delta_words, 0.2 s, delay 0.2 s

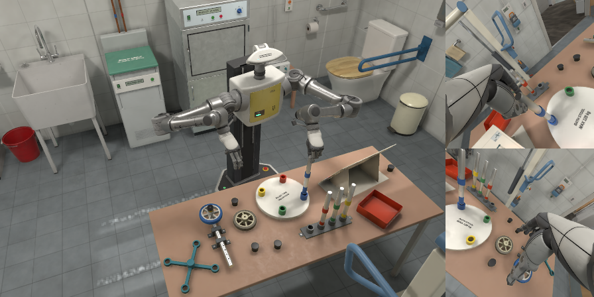R 15 1159 1241, 0 100 0, 50 0 -87, 104, tips 9 -10 133, 25 112 135, 7 113 135, -11 113 131. L 403 1163 1229, 1 100 -5, -17 5 98, 8, tips 15 -32 134, 17 -64 136, 7 -48 68, -11 -47 60. Base. Camera 2207, -2 66 75, 100 3 0

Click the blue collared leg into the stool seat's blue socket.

R right 0 tipaway 0 L right 1 down 12 away 1 close 8t502475491i504524490m500501500r500501500 B500500500
